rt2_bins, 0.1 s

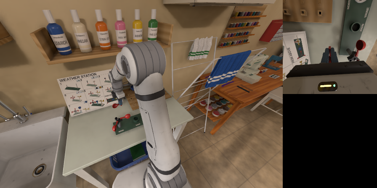R 548 74 126, 0 1 -100, -98 -18 0, 7. Base. Camera 3 120 660, 71 -27 -65, -36 -93 0

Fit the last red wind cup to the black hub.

0 122 132 130 128 129 101 255 128 128 128
